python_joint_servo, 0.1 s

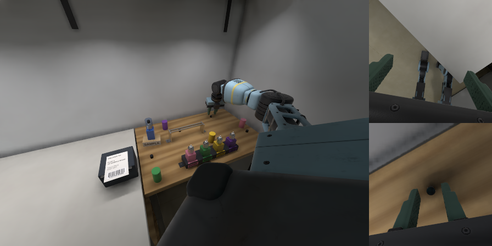R joints 87 85 -58 56 83 -71 21, 425 -801 38, 20 -22 -96, -76 -65 0, 34. L joints 151 34 -90 105 118 -99 73, 442 134 272, 0 0 -100, 0 -100 0, 110. Torso joints 341. Head -57 34. Camera 183 -74 460, 45 -69 -57, -84 -54 0
right.servo_j([1.524, 1.477, -1.008, 0.986, 1.442, -1.233, 0.373])
right.gripper.move(0.034)
left.servo_j([2.641, 0.597, -1.577, 1.833, 2.064, -1.729, 1.277])
left.gripper.move(0.110)
torso.move(0.341)
head.move(-1.000, 0.601)

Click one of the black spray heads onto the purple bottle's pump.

right.servo_j([1.493, 1.468, -1.018, 0.978, 1.459, -1.195, 0.375])
head.move(-0.999, 0.601)
